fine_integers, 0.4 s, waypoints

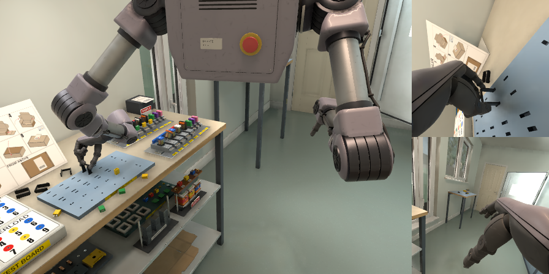R 316 -239 211, 45 38 -81, 89 -17 42, 96, tips 15 -12 123, 26 105 124, 5 106 125, -16 106 122, -40 102 103. L 83 602 54, -55 16 -82, -13 -99 -11, 21, tips 16 -17 125, 22 -64 127, 5 -43 114, -11 -40 67, -27 -38 60. Base. Camera -769 -149 655, 86 26 -44, 27 -96 -3
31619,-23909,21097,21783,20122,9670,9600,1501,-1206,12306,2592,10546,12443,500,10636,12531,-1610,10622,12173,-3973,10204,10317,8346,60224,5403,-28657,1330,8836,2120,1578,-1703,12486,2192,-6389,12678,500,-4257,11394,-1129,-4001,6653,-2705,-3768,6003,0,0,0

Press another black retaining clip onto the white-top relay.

31612,-23930,21106,21782,20122,9667,9600,1499,-1201,12307,2592,10539,12445,500,10631,12533,-1610,10615,12175,-3972,10200,10320,9976,59274,9974,-29294,2901,9888,620,1603,-2898,12517,2107,-5346,12387,500,-4314,11442,-1152,-4028,6610,-2707,-3770,6027,-14,-3,1
